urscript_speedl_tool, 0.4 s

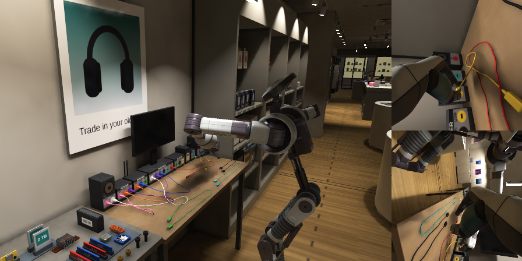R 423 697 2187, -75 66 -8, 0 -12 -99, 16, tips 21 33 153, 23 84 155, 9 54 92. L 29 749 2159, -72 65 25, -23 12 -97, 2, tips 18 -41 153, 24 -72 155, 9 -56 79. Base. Camera 835, 0 24 97, 100 -1 0

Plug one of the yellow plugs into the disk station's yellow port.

speedl(in_tool([0.000, 0.000, 0.000, 0.00, 0.00, 0.00]), a=5) # right
rq_move(220) # right
set_thumb([0.000, 0.000, 0.000]) # right
set_index([0.000, 0.000, 0.000]) # right
set_middle([0.000, 0.000, 0.000]) # right
speedl(in_tool([-0.028, -0.039, 0.118, 0.41, 0.07, 0.37]), a=5) # left
rq_move(255) # left
set_thumb([0.000, 0.000, 0.000]) # left
set_index([0.000, 0.000, 0.000]) # left
set_middle([0.000, 0.000, 0.000]) # left
set_base([0.000, 0.000, 0.000])
